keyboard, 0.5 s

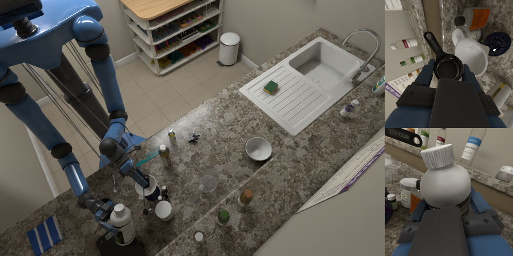R -363 1048 136, 90 -2 -44, -40 -48 -79, 89. L -265 964 301, 63 58 -51, -24 77 59, 67. Base. Camera 1215, -4 86 52, 100 4 0

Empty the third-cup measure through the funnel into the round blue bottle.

R> x5 L> d19 w3 k6 j36 x1
